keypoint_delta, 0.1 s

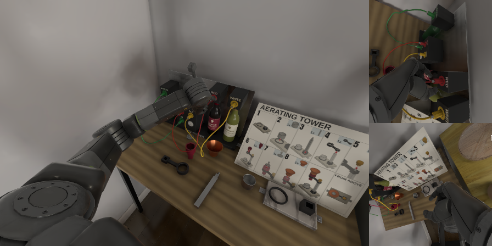R 467 314 131, -79 42 45, 59 72 36, 17, tips 15 24 125, 15 70 125, 6 43 74, -10 41 66, -22 39 60. L 112 367 591, 74 38 56, 64 -65 -41, 17, tips 15 -24 124, 15 -70 125, 7 -43 70, -10 -40 65, -21 -40 58. Base. Head 34 40. Camera 1476, 0 64 77, 100 0 0

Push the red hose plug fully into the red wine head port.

R499500500504503501498496498t500500500i500500500m500500500r500500500l500500500 L494495496503498498497504502t500500500i500500500m500500502r500500501l500501501 B500500500 E499500
